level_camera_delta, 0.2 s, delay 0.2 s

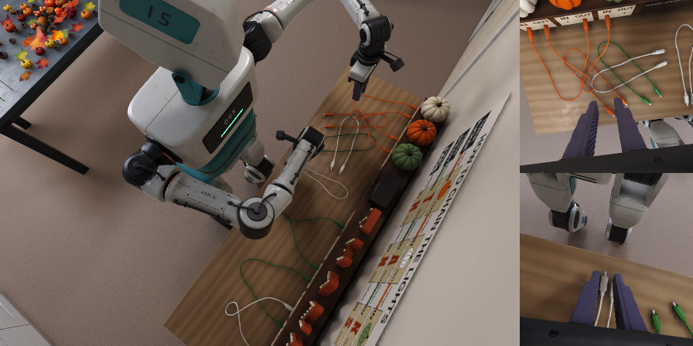R 19 1068 414, -23 97 12, 48 0 87, 21. L 250 892 578, 5 100 -4, -57 0 -82, 26. Base. Camera 1123, -8 94 32, 100 9 0

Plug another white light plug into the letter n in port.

R485538507501501499499 B500500500
